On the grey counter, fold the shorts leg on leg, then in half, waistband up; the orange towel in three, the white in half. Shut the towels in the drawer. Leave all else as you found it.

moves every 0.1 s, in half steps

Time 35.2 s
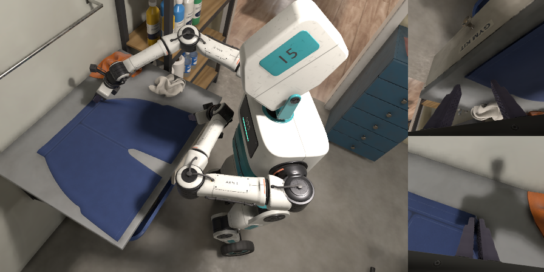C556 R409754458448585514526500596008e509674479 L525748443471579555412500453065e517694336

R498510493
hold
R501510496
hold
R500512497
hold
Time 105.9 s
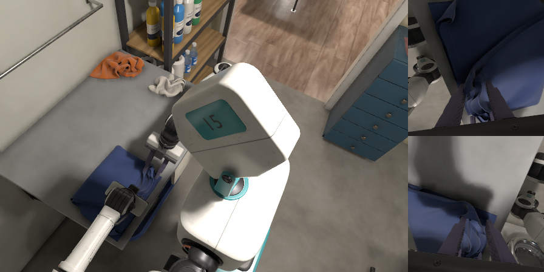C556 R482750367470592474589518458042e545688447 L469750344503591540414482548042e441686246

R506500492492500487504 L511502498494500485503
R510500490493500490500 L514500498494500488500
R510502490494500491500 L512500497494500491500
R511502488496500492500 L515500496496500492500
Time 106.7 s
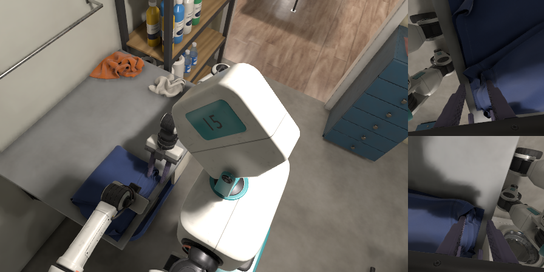C556 R487750363482593467590502457046e543689446 L476750342516593534412498548045e441686248

R517500487498500496503 L520500493498500496500
R518500489499500494503 L519500491496500495500
R518500489498500496503 L520498493496502495500
R518500489498500496500 L520500493498502496500
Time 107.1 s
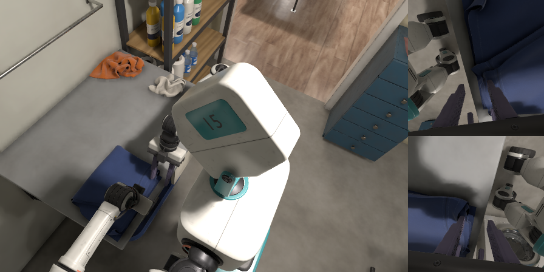C556 R491750360485593466590499457049e543689446 L481750341520593532413502548048e441686249

R518500489498500496500 L519500491498500496500
R516498489496500495500 L519500491499500494500
R517498490496500495500e500494500 L519498491499500494500
R517498490498500496500 L517498490496500495500
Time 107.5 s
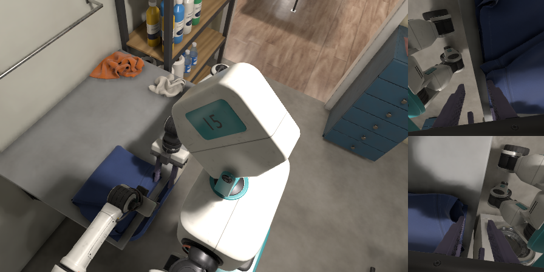C556 R495750358488592464590494457049e543689446 L485750339523592531413505549048e441686248

R517498490498500496500 L517498490
R516496492498498496500 L517496490498500496500
R516496495498498496500 L514496491498500496500
R516492495 L513492490
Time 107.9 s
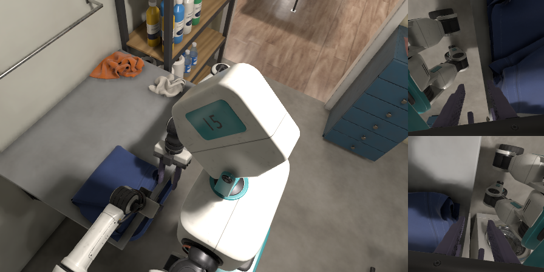C556 R498749356491592462590491458049e543689446 L489749337526592529413509548048e441686248

R518488496 L513488490
R517482497 L512482491
R514478498 L510478490
R509476502502500501500 L503476490
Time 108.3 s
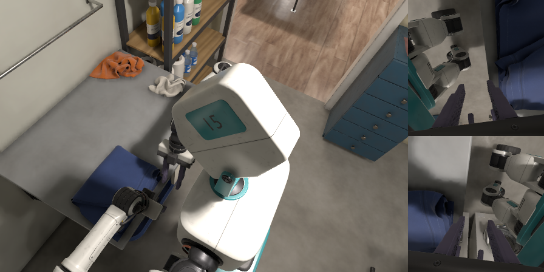C556 R502745355491592462590491458049e544687447 L491745334526592529413509548048e441684247

R502474504 L496474492502500501500
R496470512502500504500 L488468493504500505500
R490464520504500508500e509490502 L479466495504500508500e505472484
R487462525506500509500 L472462497504500508500
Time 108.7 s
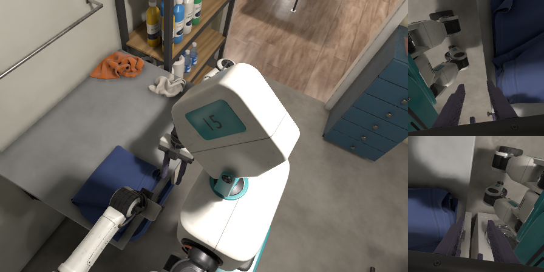C556 R501738358488593464590496457049e546684448 L489738333522592531413505548048e442680244

R485460531504500508500 L466460499504500508500
R479458535502500507500 L460458500502500507500
R475458534502500504500e518464503 L459456502502500504500
R471456536 L454456506
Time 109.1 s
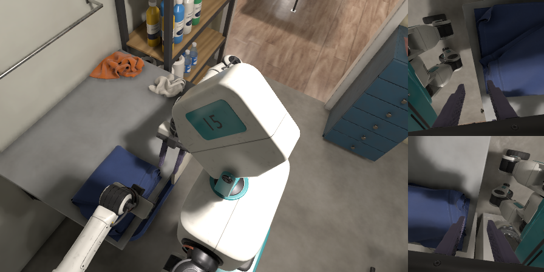C556 R497729365483593466590501457049e550679449 L480729333518593533413499548048e444676240

R466454539 L448456506
R462458541 L444458508
R461462539 L446462510
R467468531 L457468508
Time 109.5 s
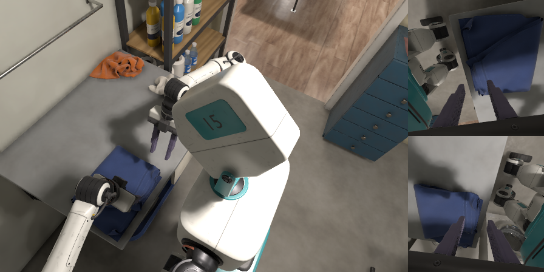C556 R489720374483593466590501457049e551675449 L468719334518593533413499548048e444674239

R476476522 L470478507
R489488512 L482490504
L494496501
hold
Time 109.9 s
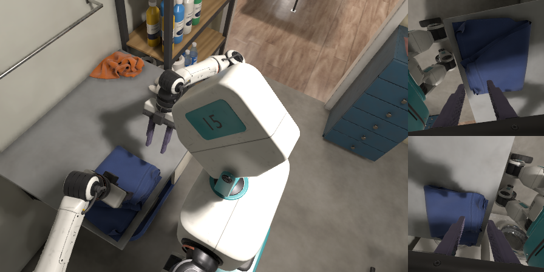C556 R486716377483593466590501457049e550674449 L464716335518593533413499549048e444673240

hold
L495512496495502504460
L490522490490506507460
L485534486487510510460
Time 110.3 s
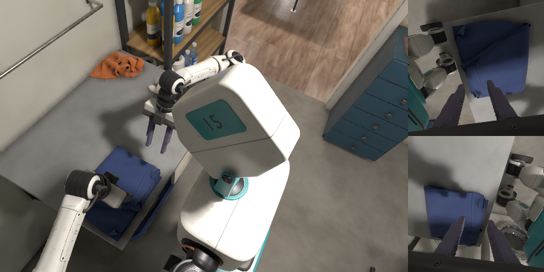C556 R486716377483593467590501457049e550674449 L463719334516594529414499550048e443673241

L482544484483512513500
L481548481480512513460e493494522
L481548481479514515500e493496527
L481546481481514516500
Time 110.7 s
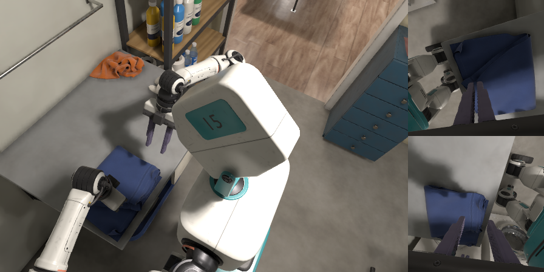C556 R486716377483593467590501457049e550674449 L459729330509599515419498559000e442673246

L483546483482512514500
L486546482483512513500
L490546483484510511500
L491546486491506506500
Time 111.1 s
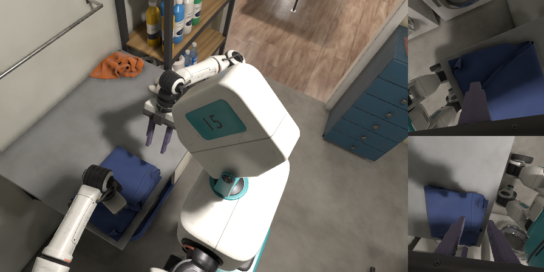C556 R486716377483593467590501457049e550674449 L456739326500600501425500566000e440675252

L491548488
L494548488
L496546489
L496538492
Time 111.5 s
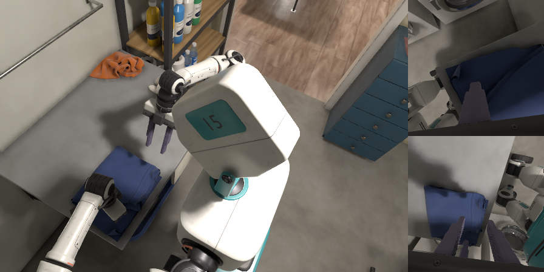C556 R486716377483593467590501457049e550674449 L454750323500600500426500567000e440680250

L499526494
L500512497
hold
hold
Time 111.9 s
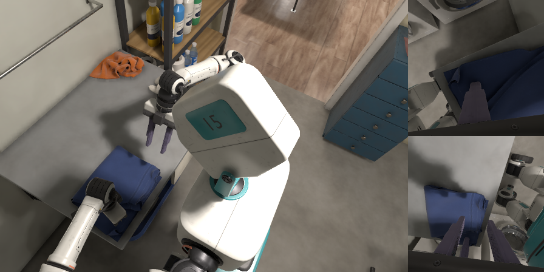C556 R486716377483593467590501457049e550674449 L454753323500600500426500567000e441682249

L502500494
L504502485
L504502478
L506500472
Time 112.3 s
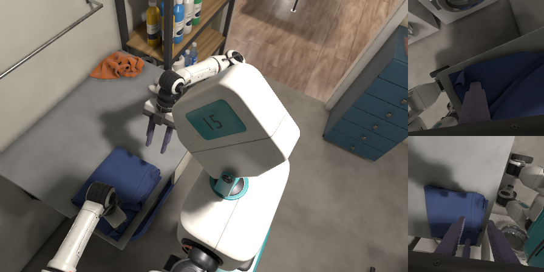C556 R486716377483593467590501457049e550674449 L455754319500600500426500567000e441682246

L508500469
L508500469e509494467
L508500469e509494467
L508500469e513494470
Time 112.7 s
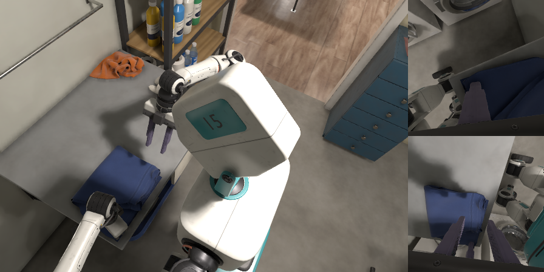C556 R486716377483593467590501457049e550674449 L457754312500600500426500567000e444681239

L510500470e511500468
L510500470e513502470
L508500469
L508498469
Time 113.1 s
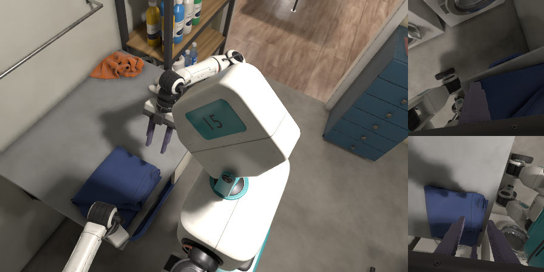C556 R486716377483593467590501457049e550674449 L459754305500600500426500567000e447681232

L508494469
L507490470
L506484475
L503480482
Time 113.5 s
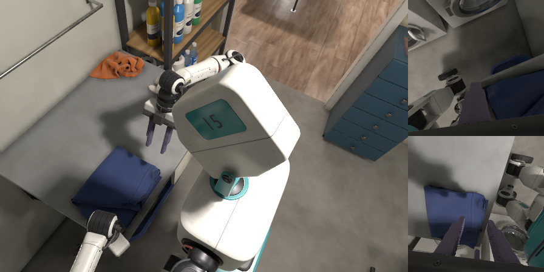C556 R486716377483593467590501457049e550674449 L461751299499600500426500567000e451680225

L502478491
L500478500
L498476503
L497474508
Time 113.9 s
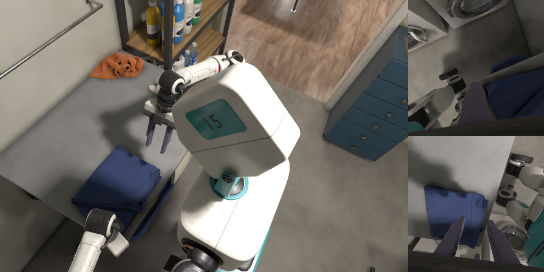C556 R486716377483593467590501457049e550674449 L460745299500600500426500567000e452679224

L496474512
L493474517
L491474523
L490474527
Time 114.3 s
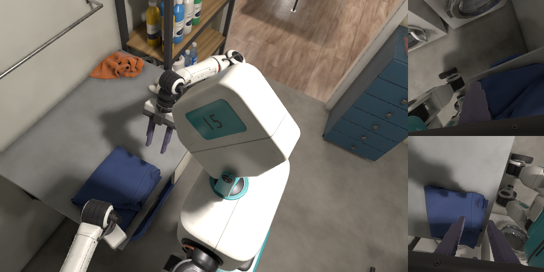C556 R486716377483593467590501457049e550674449 L459740303500600500426500567000e449676228

L490476527
L493482522
L496492512
hold
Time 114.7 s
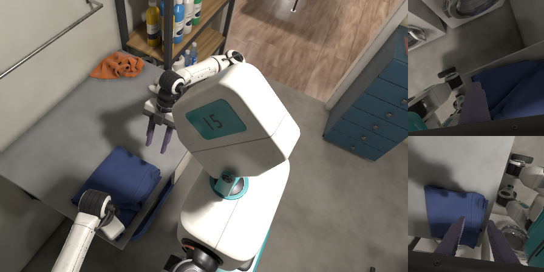C556 R486716377483593467590501457049e550674449 L457736307500600500426500567000e447674233

L500500500
hold
R499500502 L500498500500500500510
R498498506503494500500 L496492502502504501506
R498494509506488502500 L492484504500508503509
R499490514509482502500 L491474506499512504500e498480509
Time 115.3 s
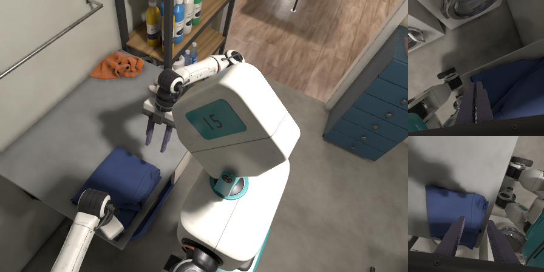C556 R485716378484593468592503461049e549674448 L456735307499600500428499569006e447674233

R497488520512476501503 L488468509499518504509
R496488522513474502500 L486466509499520504500
R496488522513474502500 L486464509499518504506
R498486523512472501500 L486464509500518507500
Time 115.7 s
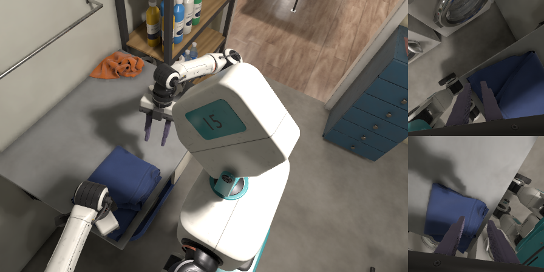C556 R485713383488596474598507480052e546672447 L454727310495600500438497578021e446670236

R498486523512472501500 L486464509500520507506
R496486522513474502500 L484464511499520504500
R496486522513474502503 L486464509499518504506
R496488522514474501500 L486464509501518506500
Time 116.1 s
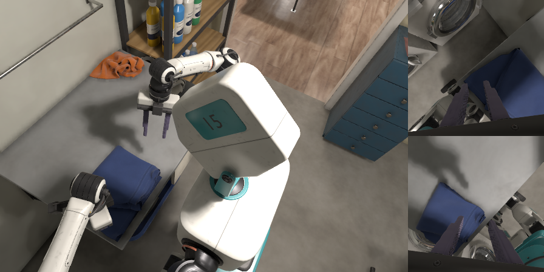C556 R484710388492598481600509502055e544670446 L450719312491600501451495587033e446667238

R495488524514474501500 L486466509500518507506
R495486524512474501500 L486466509498518506500
R496486522512474501500e498482496 L486464509498520506506
R496486522513474502500e499474494 L486464509499520504500e502480507
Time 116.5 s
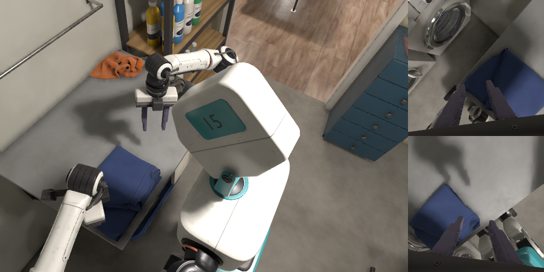C556 R483707393494599489597509523055e542667445 L447711314486599502464493593045e445663241

R496486522513474502503e502470494 L486464509501518506506e506474505
R495488524513474502500e506468495 L486464509500518507500e506474505
R495486524512474501505e506470495 L486464509498518506506e506474505
R493486522512474501500e502476494 L486464509499518504500e506476505
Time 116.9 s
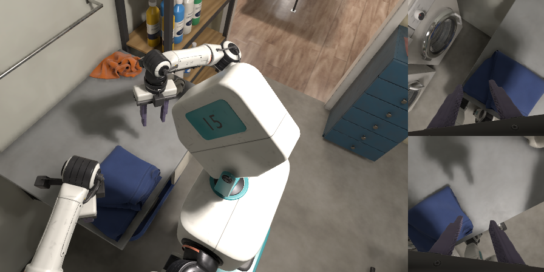C556 R482704398494600497590507543060e543660443 L444703316483598503478493597057e447658242

R495486521513476502500e504478495 L487466510501518506503e508478503
R497488518510480503500e505480496 L488474509501516506500e506482505
R498492513507486500500e505484496 L491480506499510504500
R497496508504492501500 L496490502
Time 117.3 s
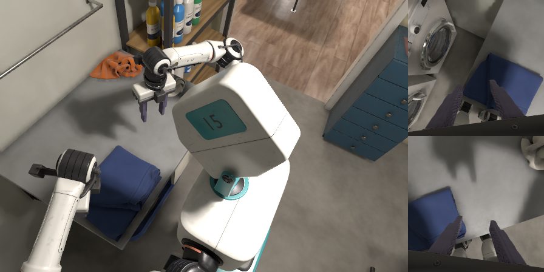C556 R481701402492600504582504557060e543656442 L441696317480598505490493599060e448654243

R499500502 L499496502500502500500
R500500500500500500500
hold
hold
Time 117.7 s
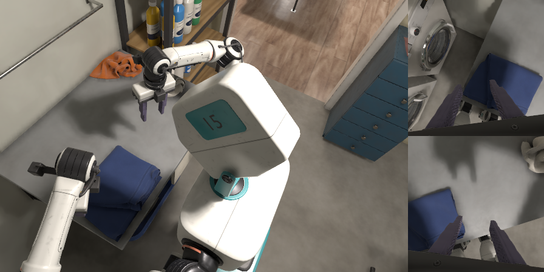C556 R481701402492600504581504558060e544656442 L441696318480598506491493599060e448654243

hold
B500500496
B500500490
B500500482
B500500475
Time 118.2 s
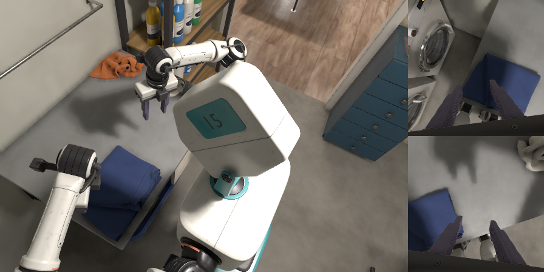C556 R483701404492600504583504556060e547656442 L441696321480598506494492600060e446654246

R502500501 B500500469
B500500462
B500500455
L500500503 B500500449
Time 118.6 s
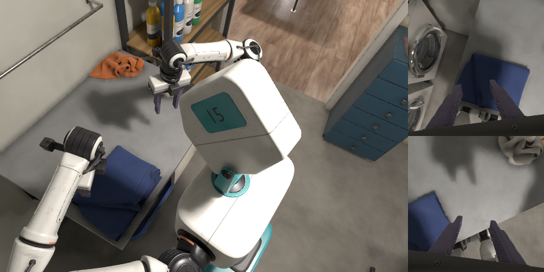C556 R494701412493600505589504546060e562656443 L443696334481598508506493600060e438654259

R502500501 B500500444
B500500439
B500500435
B500500431
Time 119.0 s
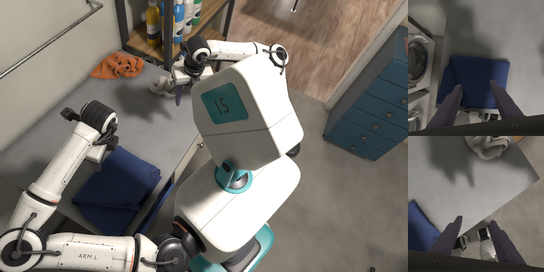C556 R514701422494600506596504528060e586656439 L448696355483598512524493597060e430654282

B500500427
B500500424
B500500421
B500500419
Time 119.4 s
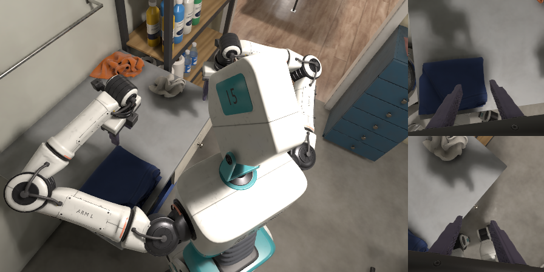C556 R540701429496600508600504505060e614656428 L461696379486598515546493589060e426654313

B500500419
B500500419
R501500498 B500500419
B500500419
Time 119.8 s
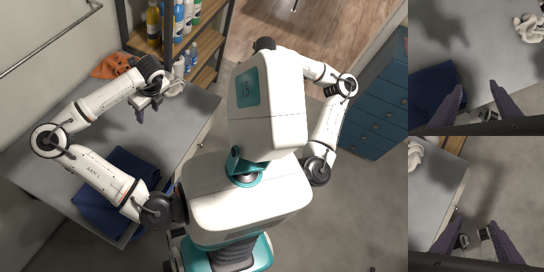C556 R569701429498600508598504480060e641656410 L480696401490598518567493574060e429654345

B500500421
B500500423
L500500500 B500500426
B500500430
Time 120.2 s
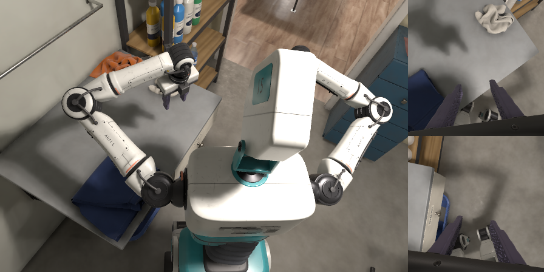C556 R596701422500600509590504457060e661656386 L502696416495598520583493556060e440654374

B500500434
B500500438
R499500502 B500500442
B500500448
